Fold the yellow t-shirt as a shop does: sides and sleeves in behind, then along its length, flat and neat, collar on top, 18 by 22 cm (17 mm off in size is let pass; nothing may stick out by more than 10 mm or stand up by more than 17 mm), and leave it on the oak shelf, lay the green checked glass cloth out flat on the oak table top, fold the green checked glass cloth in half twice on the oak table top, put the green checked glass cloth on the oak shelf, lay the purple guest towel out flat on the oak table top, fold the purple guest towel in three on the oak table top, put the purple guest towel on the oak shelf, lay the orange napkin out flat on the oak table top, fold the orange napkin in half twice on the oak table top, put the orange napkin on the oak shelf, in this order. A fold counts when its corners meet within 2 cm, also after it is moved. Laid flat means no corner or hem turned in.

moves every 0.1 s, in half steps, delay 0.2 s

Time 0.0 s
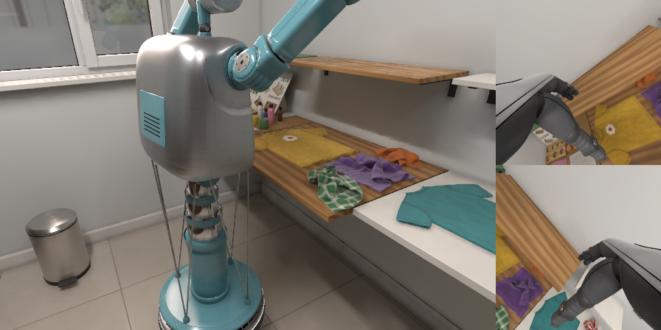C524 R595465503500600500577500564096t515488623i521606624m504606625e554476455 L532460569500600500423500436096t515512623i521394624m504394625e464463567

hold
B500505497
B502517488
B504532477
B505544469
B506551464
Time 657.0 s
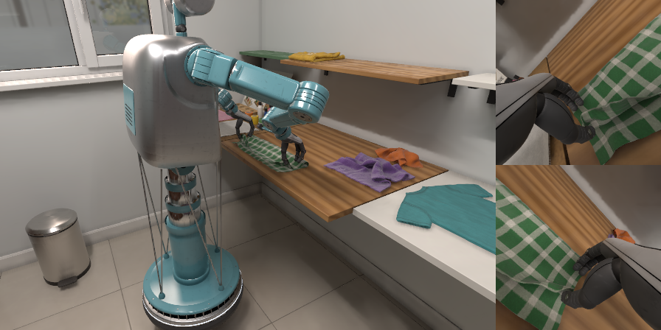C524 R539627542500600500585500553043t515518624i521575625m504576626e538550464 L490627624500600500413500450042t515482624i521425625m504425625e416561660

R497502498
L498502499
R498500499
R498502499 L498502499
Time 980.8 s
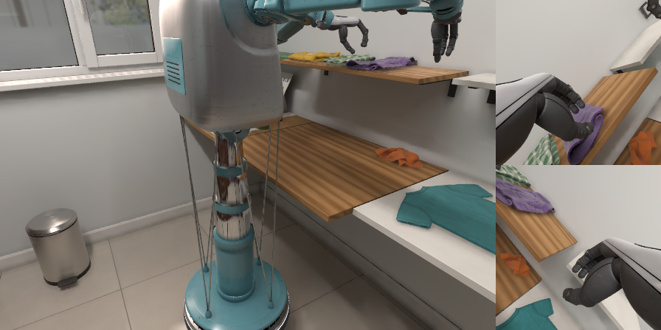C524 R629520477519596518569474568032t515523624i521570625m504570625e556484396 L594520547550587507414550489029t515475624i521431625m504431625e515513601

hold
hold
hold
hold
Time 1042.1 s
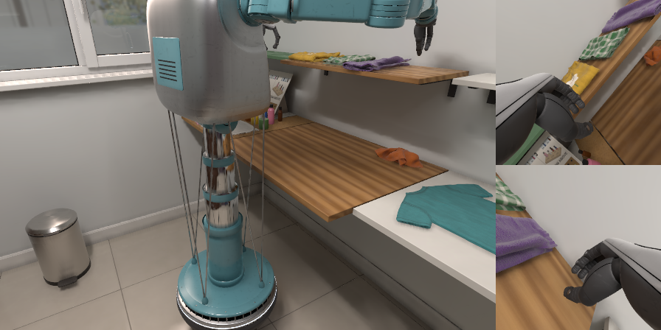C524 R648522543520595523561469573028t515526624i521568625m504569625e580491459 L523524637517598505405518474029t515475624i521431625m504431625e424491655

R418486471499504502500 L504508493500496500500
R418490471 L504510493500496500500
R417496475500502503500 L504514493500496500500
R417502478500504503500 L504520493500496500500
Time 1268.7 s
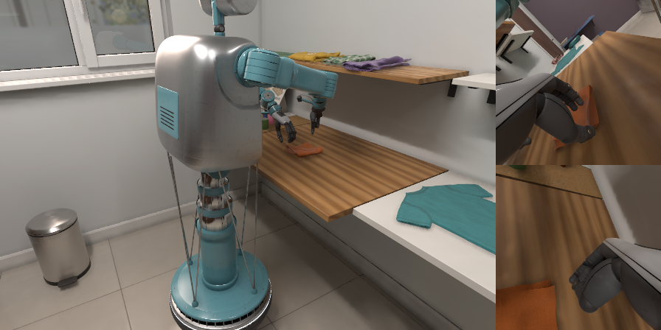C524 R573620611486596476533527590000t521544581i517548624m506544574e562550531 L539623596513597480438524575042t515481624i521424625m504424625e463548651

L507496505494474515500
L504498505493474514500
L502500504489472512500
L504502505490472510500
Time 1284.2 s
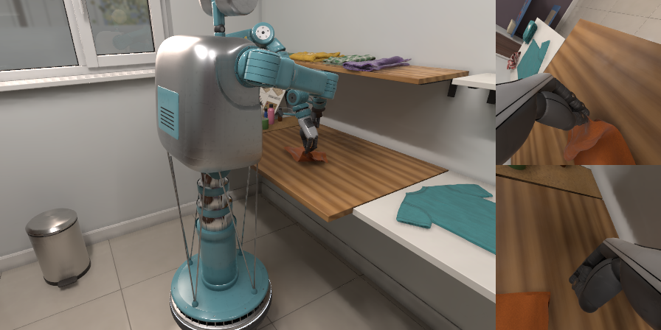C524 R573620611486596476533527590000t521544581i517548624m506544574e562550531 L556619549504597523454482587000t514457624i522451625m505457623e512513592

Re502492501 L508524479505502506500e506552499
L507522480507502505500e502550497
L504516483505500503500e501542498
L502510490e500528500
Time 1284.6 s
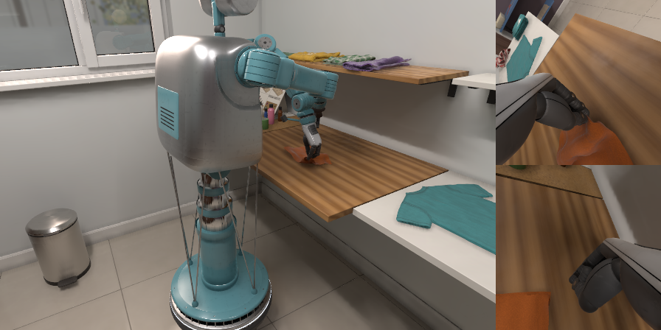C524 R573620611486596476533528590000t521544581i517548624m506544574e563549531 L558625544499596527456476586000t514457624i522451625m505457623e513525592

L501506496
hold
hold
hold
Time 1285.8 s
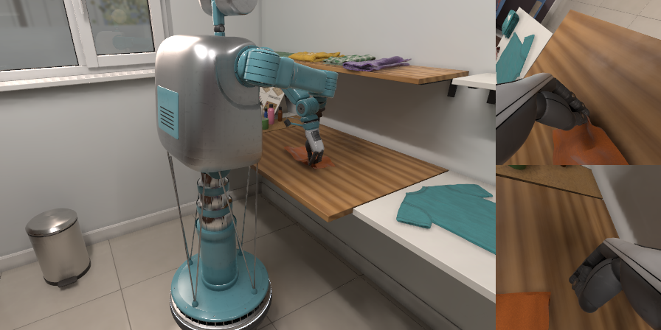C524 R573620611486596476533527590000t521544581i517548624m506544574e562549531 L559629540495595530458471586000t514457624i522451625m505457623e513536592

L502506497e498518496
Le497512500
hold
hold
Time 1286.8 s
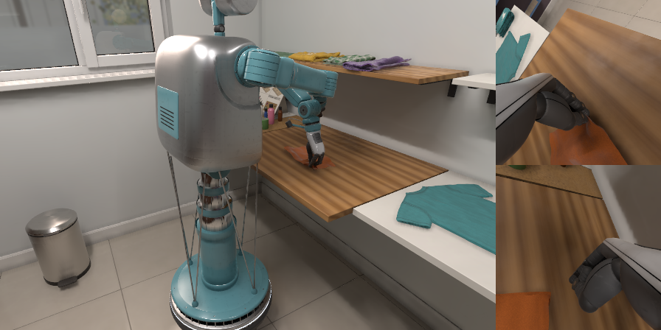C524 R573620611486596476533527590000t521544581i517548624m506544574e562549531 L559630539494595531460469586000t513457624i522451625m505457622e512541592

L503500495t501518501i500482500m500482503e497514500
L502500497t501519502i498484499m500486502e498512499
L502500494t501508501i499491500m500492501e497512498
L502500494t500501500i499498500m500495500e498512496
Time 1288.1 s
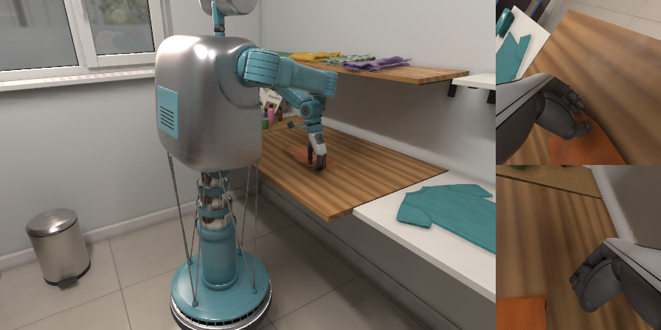C524 R573620611486596476533527590000t521544581i517548624m506544574e562549531 L560630536494595531460469586024t515473625i521433625m504434625e511547591

L501502496488500496500e488528524
L500502493483500496500e485534529
L501502491482500495500e482536529
L501502488480500493500e482538526
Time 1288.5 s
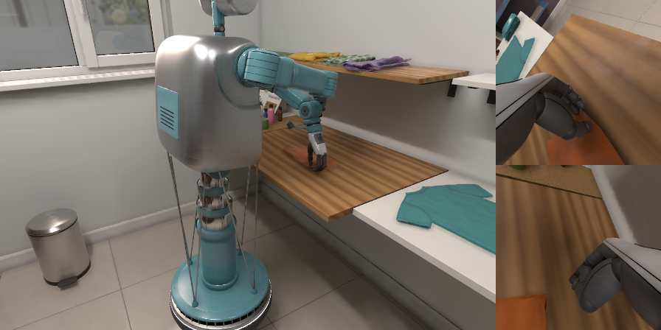C524 R573620611486596476533527590000t521544581i517548624m506544574e562549531 L560630535495597525459475588024t515473625i521433625m504434625e510550593

L501500488480500493500e481534521
L501500488482498495500e483530515
L502500487485498497500e487526505
L503500485490500498500e491522499
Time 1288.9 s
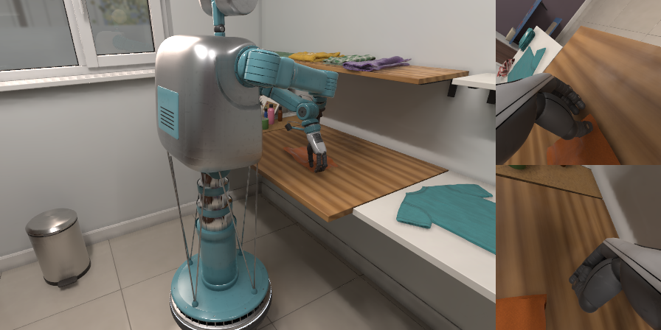C524 R573620611486596476533527590000t521544581i517548624m506544574e563549531 L561630533499599511458490590024t515473625i521433625m504434625e506558599

L506496487491500499500e493520495
L505494489490500500500e493516495
L503486492493498500500e494510501
L501478498497496500500e495504507
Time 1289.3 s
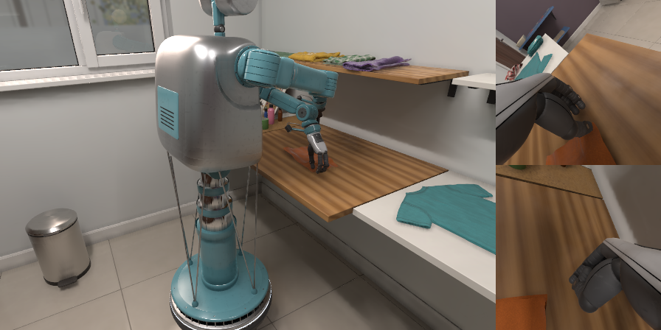C524 R573620611486596476533528590000t521544581i517548624m506544574e562549531 L562630529500600502458498591024t515473625i521433625m504434625e504563599

L500472503500496500500e498502510
L501468506500496500500
L500468510500494500500
L495470518500494500500
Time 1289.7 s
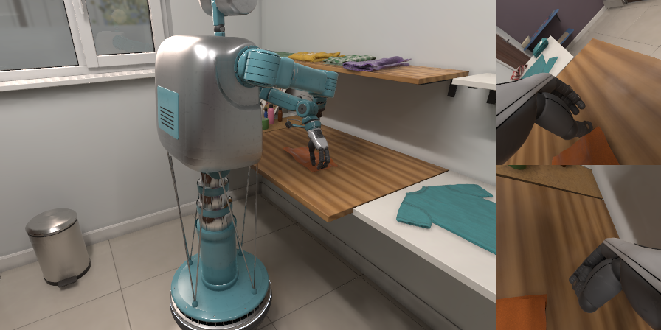C524 R573620611486596476533527590000t521544581i517548624m506544574e562549531 L562625529500600500456500590024t515473625i521433625m504434625e503564600

L486476531501494498500
L478482546501494498500
L472486554501496498500
L470486557501496498500
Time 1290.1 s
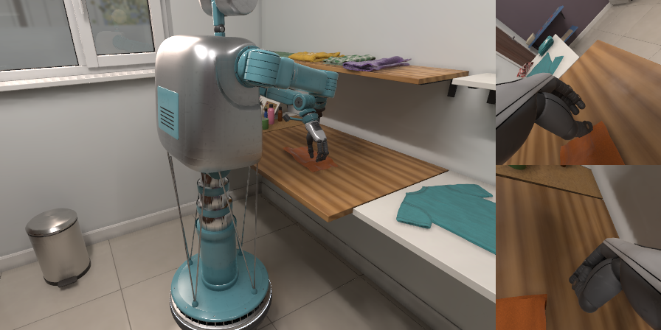C524 R573620611486596476533527590000t521544581i517548624m506544574e563549531 L560619534501600501452500588024t515473625i521433625m504434625e502562607

L469486559501494498500
L469488559501494498500
L470488557501494498500
L470486557501494498500
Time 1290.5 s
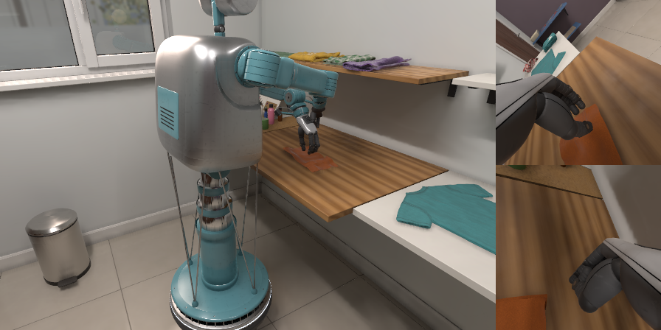C524 R573620611486596476533527590000t521544581i517548624m506544574e563549531 L554616547503600501448500586024t515473625i521433625m504434625e496561620

L470486557e463484550
L470488557500496500500e461482549
L472492558501494498500
L471496560
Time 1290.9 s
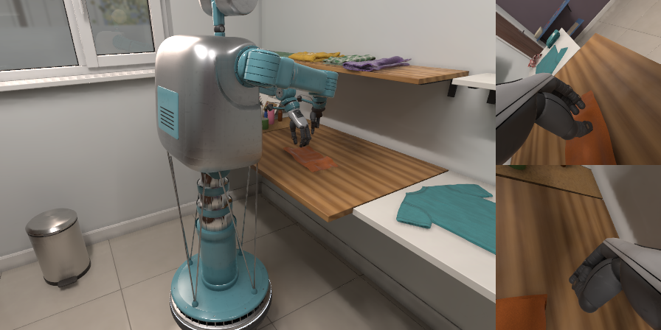C524 R573620611486596476533527590000t521544581i517548624m506544574e563549531 L547613559504600502445501584024t515473625i521433625m504434625e487559631

L472500561500498497500
L475506561498500496500
L477510562498500496500
L477512562497500498500
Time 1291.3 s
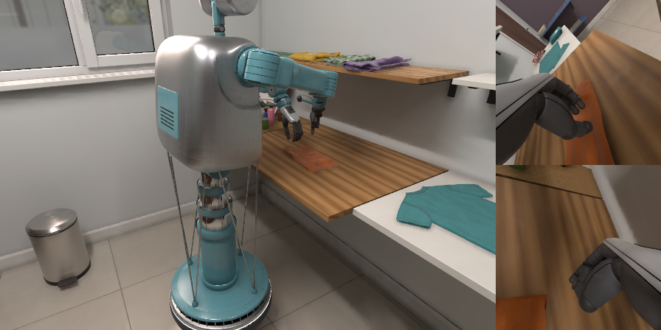C524 R573620611486596476533527590000t521544581i517548624m506544574e562549531 L541613572506600502443502582024t515473625i521433625m504434625e477557641

L477512562495500497500
L477510562496500495500
L475510561498500496500
L477510554498500496500
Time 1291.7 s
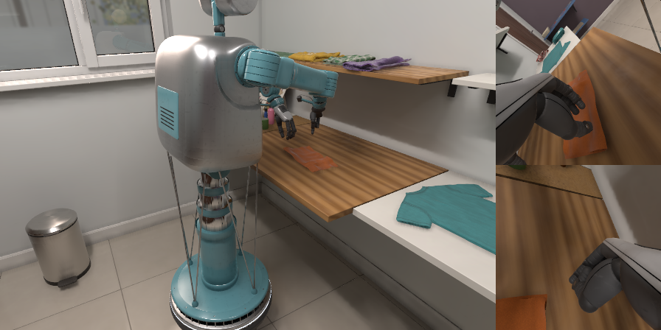C524 R573620611486596476533527590000t521544581i517548624m506544574e562549531 L536615585509600499443506582024t515473625i521433625m504434625e465556648

L484508540
L492504526
L496502512
hold
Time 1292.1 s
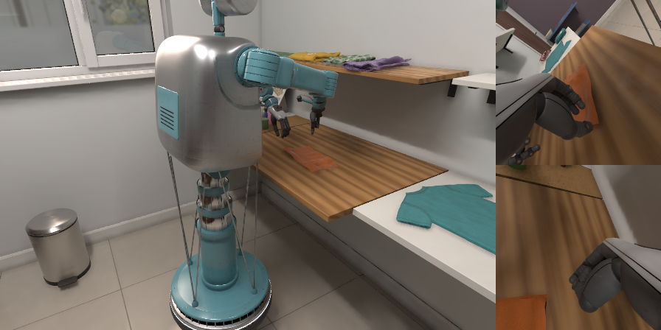C524 R573620611486596476533527590000t521544581i517548624m506544574e562549531 L532617595512599498443509582024t515473625i521433625m504434625e455555651

L500500500
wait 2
R501500496
R502500490 L503500500498500499500
R508498479503498500500 L510502500
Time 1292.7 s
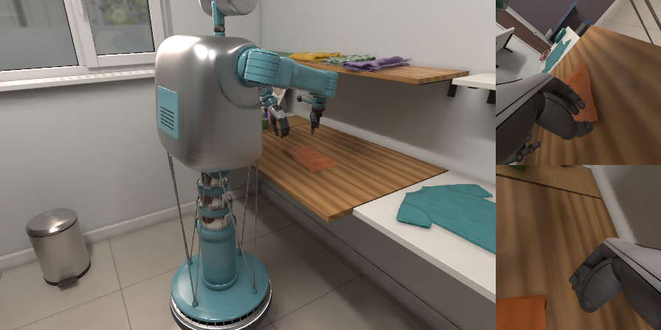C524 R573620611486596476533527590000t521544581i517548624m506544574e562549531 L532617596512599498443508582024t515473625i521433625m504434625e454555652

R512498469 L514502500498500499500
R513498460503498500500 L517502500498500499500e514498498
R512498455504498498500 L518502498496500499500
R514496451504498498500 L518502498
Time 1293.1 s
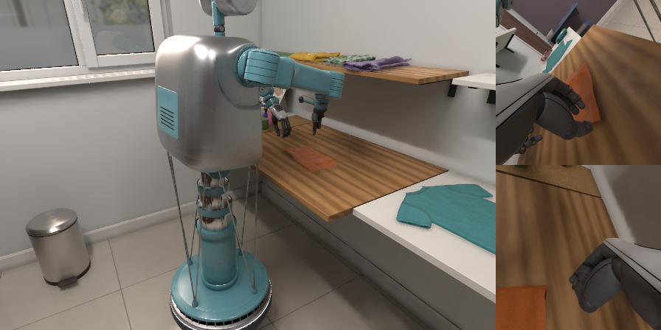C524 R575620606487596477532526591000t521544581i517548624m506544574e567549526 L534617596513599497443510582024t515473625i521433625m504434625e455556651

R514496451504498498500 L518504498497500498500
R514498451504498498500 L520504499497500498500
R512500452504496498500 L521504498
R509502452504496498500 L525506496497502500500
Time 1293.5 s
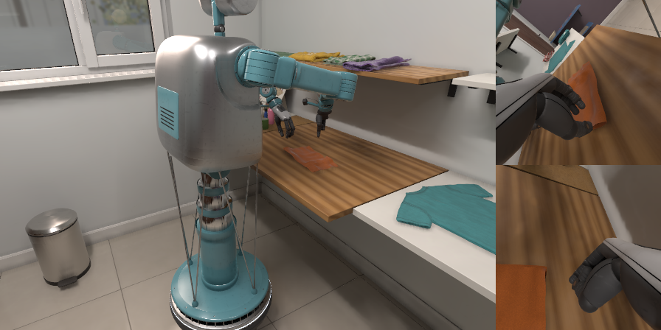C524 R578619596489597480532522592000t521544581i517548624m506544574e574548514 L538618596514599494443513582024t515473625i521433625m504434625e458556650

R507504451505496496500e518494447 L530508492496502499500
R503508451508496496500e516496443 L538510487496502499500
R500508451509494494500 L542512485497504500500
R495512451509494494500 L543514484496506502500
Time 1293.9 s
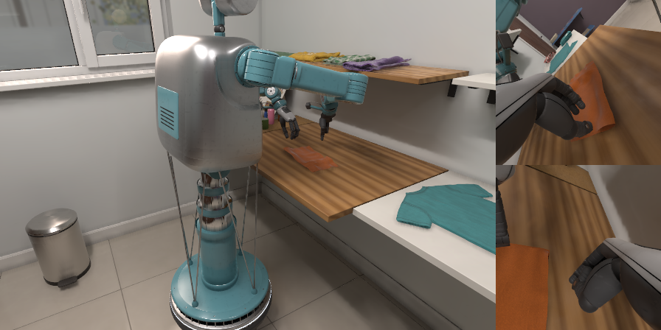C524 R580619586492598484529518594000t521544581i517548624m506544574e578548502 L544619594514599491444515582024t515473625i521433625m504434625e462558648

R494512452511494495500 L541516483
R494514457512492496500 L540516484500504503500
R493514461512492496500 L536516486505506506500
R487518466512494496500 L535516488512508511500
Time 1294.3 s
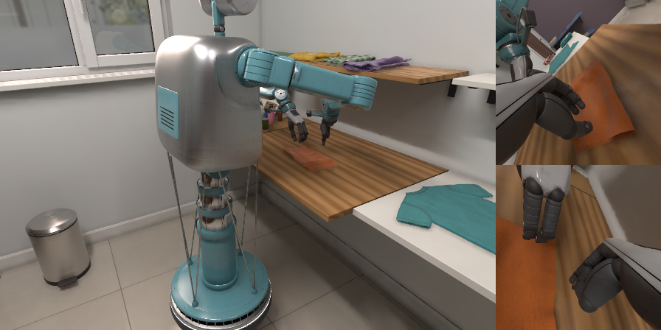C524 R579622576497600492526509596000t521544581i517548624m506544574e580549489 L553622591512599488447516583024t515473625i521433625m504434625e471562642

R485520473515494496500 L531518487518508513500
R487520476514492498500 L525516488518506513500
R489518480511494498500 L521512490516506511500
R492512487507496497500 L515508496511504508500
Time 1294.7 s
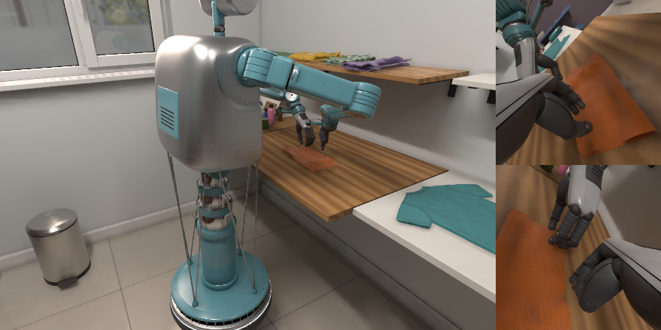C524 R577626569500600502521498598000t521544581i517548624m506544574e579552478 L560626588503600497451504587024t515473625i521433625m504434625e483561634

R495506494504498498500 L509506497507502505500
R497502498
hold
hold
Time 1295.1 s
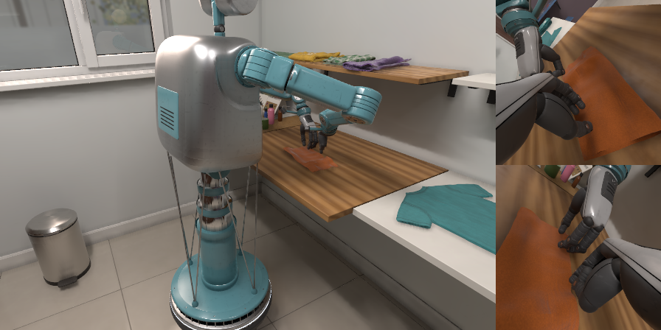C524 R575628567502600507518493598000t521544581i517548624m506544574e577555473 L563628587498600504454495588024t515473625i521433625m504434625e490560629

R500502500
L500502500
R500504500 L500506500
R500506497 L500508500
R500508497 L500510500
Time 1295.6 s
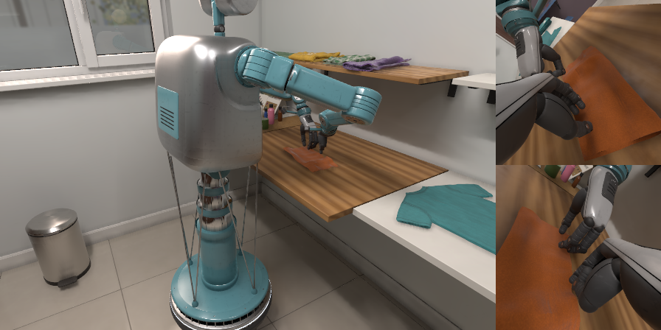C524 R575628567502600507518493598000t521544581i517548624m506544574e577555473 L563628587498600504453495588024t515473625i521433625m504434625e490560628

R500508497 L498512499
R498508499 L498512499
R498508499 L500512500
R498506499 L502510501
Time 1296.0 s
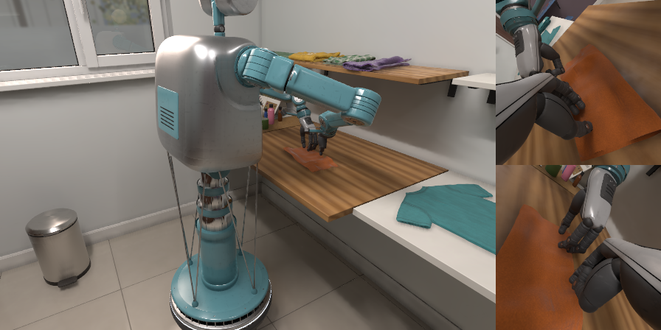C524 R575630566502600507518493598000t521544581i517548624m506544574e577556473 L562630587498600504453495588024t515473625i521433625m504434625e490561628

R500506500 L501508498
R500504500 L501506498e504496498
L500504500
hold
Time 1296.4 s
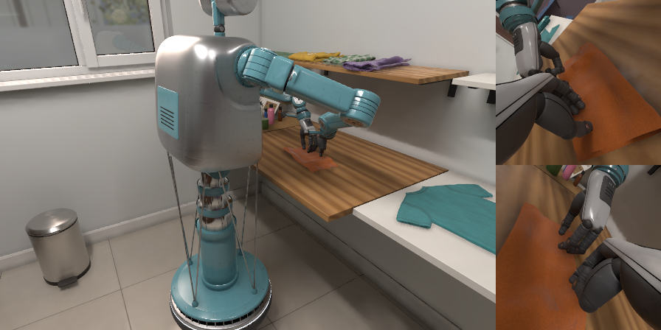C524 R575631566502600507518493598000t521544581i517548624m506544574e577557473 L563632587498600504453495588024t515473625i521433625m504434625e490562627

Lm500499501
Li500500501
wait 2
R501500498
R502500497
R503500492
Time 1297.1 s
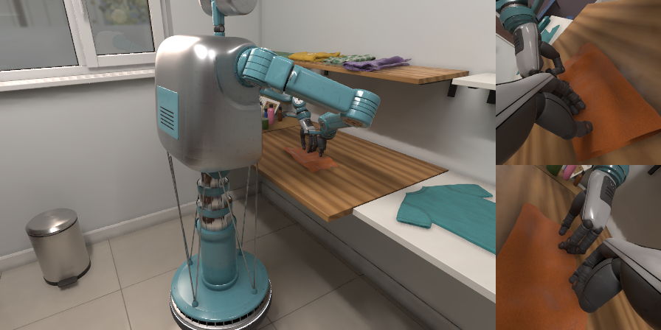C524 R575631566502600507518493598000t521544581i517548624m506544574e577557473 L563632587498600504453496588024t515473624i521434626m504434625e490561627

R504500491
R505502489500498500500
R505502486 Lm500499500
R506500485 Li500499500
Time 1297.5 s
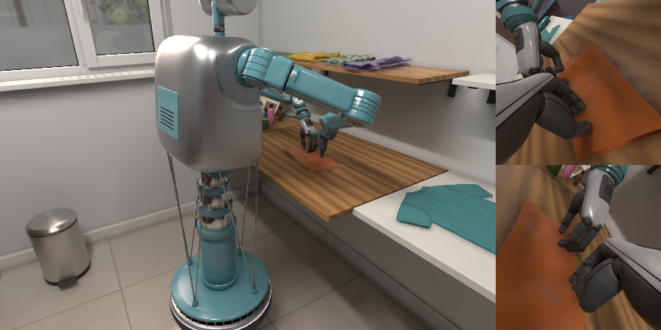C524 R575631565502600507518493598000t521544581i517548624m506544574e577556471 L563632587498600504453496588024t515473624i521434626m504434625e490561627

R507500486 L499504502502500501500
R507500486
R507500486
R505500486
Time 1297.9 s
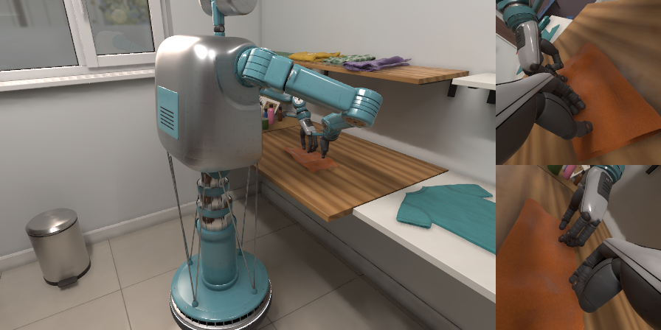C524 R577631561501600507517493598000t521544581i517548624m506544574e576555469 L563632587498600504453495588024t515473624i521434626m504434625e490561627

R505500486
R505500486502498501500
R507500486
R509500484e503486492 Li500500499m499499500
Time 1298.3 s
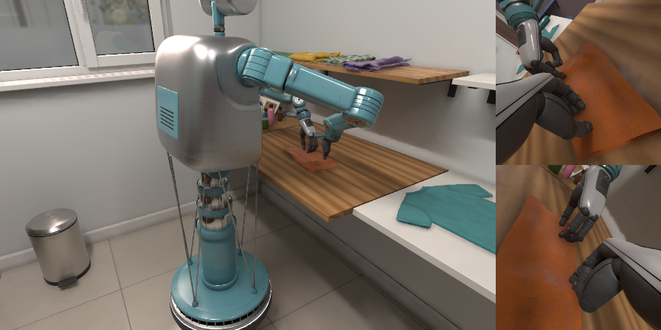C524 R578631558501600507517493598000t521544581i517548624m506544574e576554466 L563632587498600504453495588024t515473624i521434626m504434625e490561627

R506500485
R505500486
R506500487 Lm500499501
R507500486 Li501500501
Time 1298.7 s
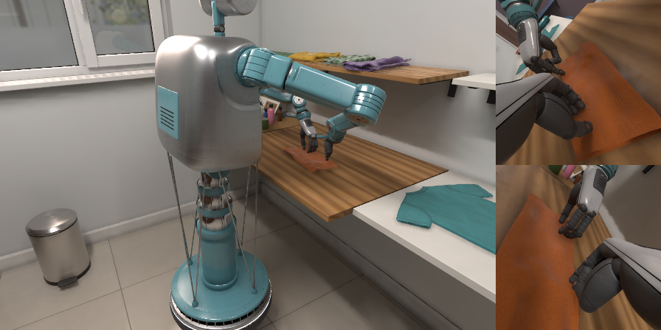C524 R579631555501600507516492598000t521544581i517548624m506544574e576552464 L563632587498600504453495588024t515473624i521434625m504434625e490561627

R507500486
R506502485498498499500
R506502485
R506500487
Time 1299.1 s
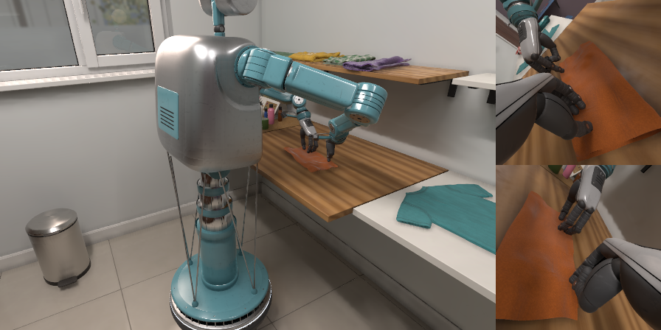C524 R580631552501600507516492598000t521544581i517548624m506544574e576551462 L563632587498600504453495588024t515473624i522434625m504434625e490561627

R506498487 Li500499500
R507500486
R506502485 Lm501499501
R506502485 Li499500500
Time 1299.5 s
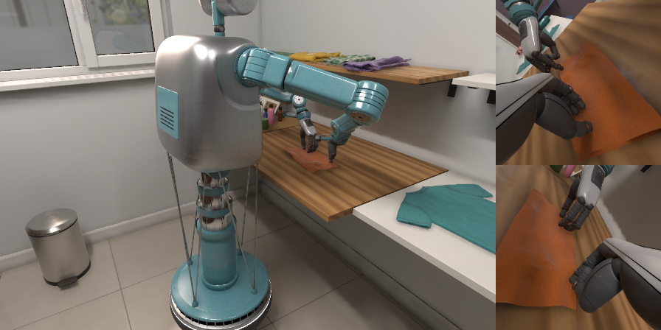C524 R582631549502600507515493599000t521544581i517548624m506544574e576549460 L563632587498600504453495588024t515473624i522434625m504434625e490561627

R506500487
R507500486
R507500486
R507500486500498500500
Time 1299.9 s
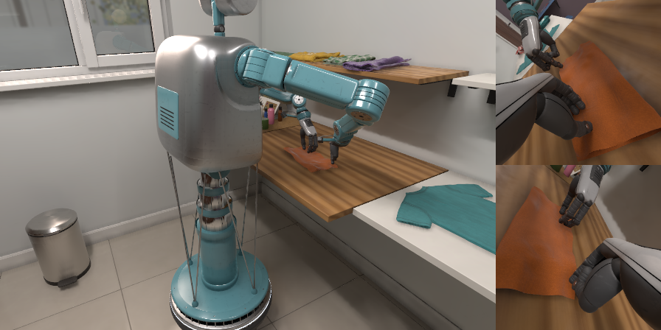C524 R583631546502600507515493599000t521544581i517548624m506544574e576548457 L563632587498600504453495588024t515473624i521434625m505434625e490561627

R506500487 Lm499499500
R506500485
R506500485
R506500487
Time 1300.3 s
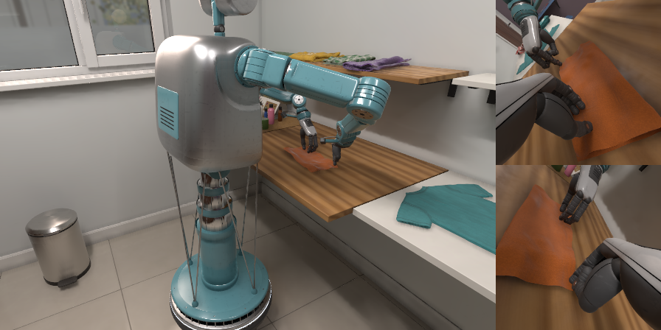C524 R584631543501600507515493599000t521544581i517548624m506544574e575546456 L563632587498600504453495588024t515473624i521434625m504434625e490561627

R506500487 Li501500501
R506498485
R508494486499500502500
R506488487
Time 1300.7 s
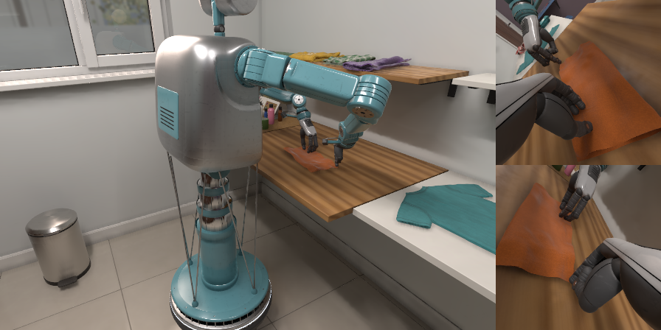C524 R586631540502600507515493599000t521544581i517548624m506544574e575545454 L563632587498600504453495588024t515473624i521434626m504434625e490561627

R507484490 Li500499500
R505482489497500500500 Lm501500500
R507478490 Li500499499
R507478490497498500500
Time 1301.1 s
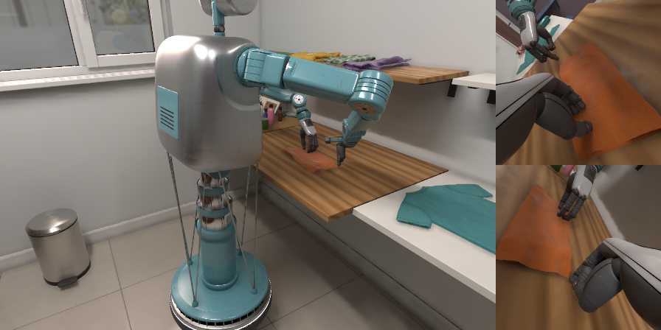C524 R587628537501600506515494599000t521544581i517548624m506544574e575542452 L563632587498600504453495588024t515473624i521434626m504433625e490561627

R506482492497498500500
R503488495497500500500 Lm499500500
R501494496
hold
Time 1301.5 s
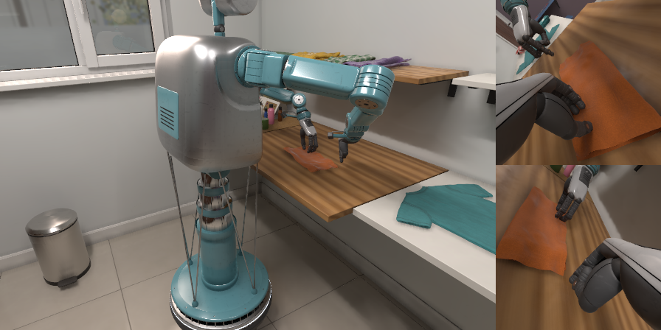C524 R588624535501600504514496599000t521544581i517548624m506544574e574538450 L563632587498600504453495588024t515473624i521433625m505434625e490561627

R500500500
hold
Li500500501
Lm500500501
R498500506
R495500514
R492502526 Li500499500
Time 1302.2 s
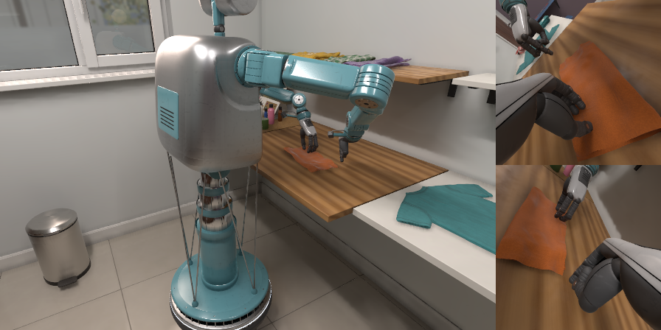C524 R588624535501600504514496599000t521544581i517548624m506544574e574537450 L563632587498600504453495588024t515473624i521434625m504434625e490561627

R489502536e511508527 Lm501499500
R487502542503502500500e511510530
R486502544
R486502544 Li500499500
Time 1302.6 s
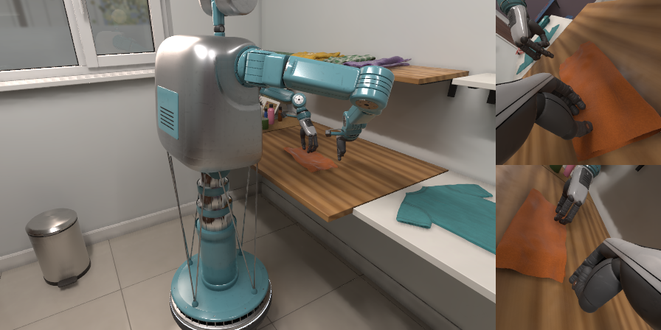C524 R587624540500600504514496599000t521544581i517548624m506544574e576539453 L563632587498600504453495588024t515473624i521434625m504434625e490561627

R486502544503502500500
R485502543
R486504541
R489504541503500500500 Lm499500501
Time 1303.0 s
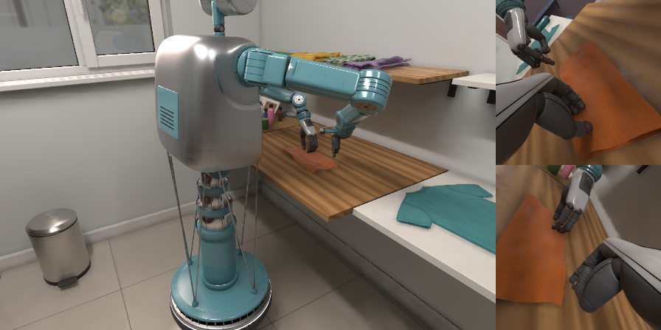C524 R584624549501600506515494599000t521544581i517548624m506544574e578542460 L563632587498600504453495588024t515473624i521434625m505434625e490561627

R488508535
R488512531500502500500
R489516526500502500500 Lm500499500
R491516520
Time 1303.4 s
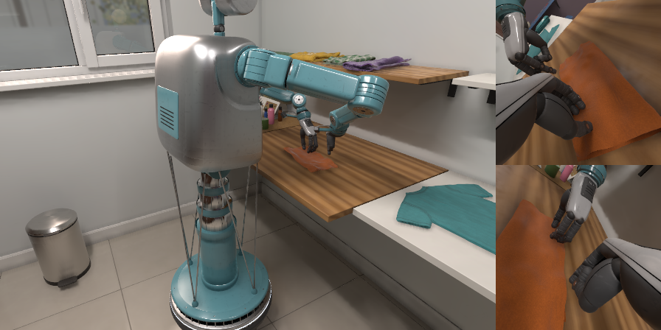C524 R581625558501600507516493599000t521544581i517548624m506544574e579546466 L563632587498600504453495588024t515473624i521434625m504434625e490561627

R491516516500502500500
R497514508
R500514500
R502514494
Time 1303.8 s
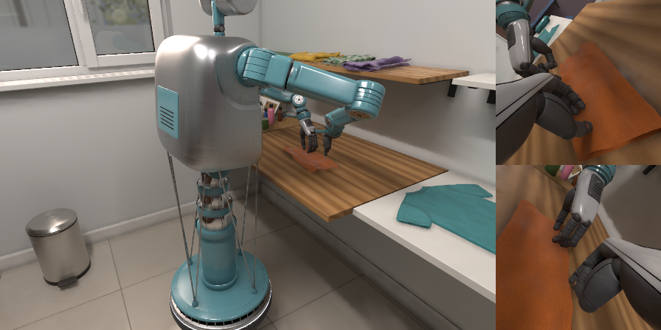C524 R579629562501600507517493598000t521544581i517548624m506544574e578551470 L563632587498600504453495588024t515473624i521434625m504434625e490561627

R503512492
R504508491
R505504489
R505502489
